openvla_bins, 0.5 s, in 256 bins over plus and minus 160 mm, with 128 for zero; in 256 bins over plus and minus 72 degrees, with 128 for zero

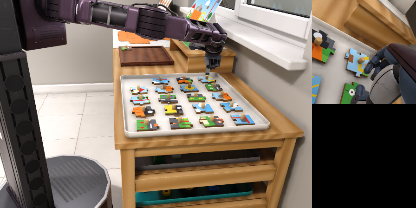R 208 -122 1102, -3 90 44, 22 -42 88, 13, tips 14 22 90, 14 57 92, 5 37 62, -9 34 56, -18 32 50. Base. Camera 1161, 2 -90 -43

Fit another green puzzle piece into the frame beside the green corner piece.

146 148 123 127 132 130 41 128 128 128 128 128 128 128 128 128 128 128 128 128 128 128 128 128 128
